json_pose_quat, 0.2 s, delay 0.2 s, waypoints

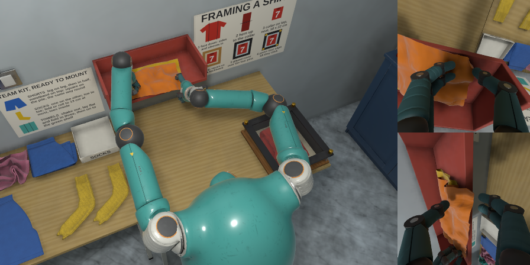R 644 -67 344, 85 2 -53, -53 -1 -85, 54, tips 0 -36 146, 12 35 147, -12 35 147. L 678 156 362, 24 0 -97, -17 98 -4, 31, tips 0 25 145, 12 -23 146, -12 -23 146. Base. Camera -374 307 1491, 53 -25 -81, -41 -91 1
{"right": {"position": [0.644, -0.067, 0.344], "rotation": [0.347, -0.624, 0.613, -0.337], "gripper": 0.054, "thumb": [0.000, -0.036, 0.146], "index": [0.012, 0.035, 0.147], "middle": [-0.012, 0.035, 0.147]}, "left": {"position": [0.678, 0.156, 0.362], "rotation": [0.122, -0.087, 0.989, -0.012], "gripper": 0.031, "thumb": [0.000, 0.025, 0.145], "index": [0.012, -0.023, 0.146], "middle": [-0.012, -0.023, 0.146]}, "base": [0.000, 0.000, 0.000]}

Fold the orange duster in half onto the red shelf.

{"right": {"position": [0.657, -0.067, 0.350], "rotation": [0.345, -0.626, 0.613, -0.337], "gripper": 0.053, "thumb": [0.000, -0.035, 0.146], "index": [0.012, 0.036, 0.147], "middle": [-0.012, 0.036, 0.146]}, "left": {"position": [0.678, 0.158, 0.358], "rotation": [0.125, -0.083, 0.989, -0.011], "gripper": 0.032, "thumb": [0.000, 0.026, 0.145], "index": [0.012, -0.024, 0.146], "middle": [-0.012, -0.024, 0.146]}}
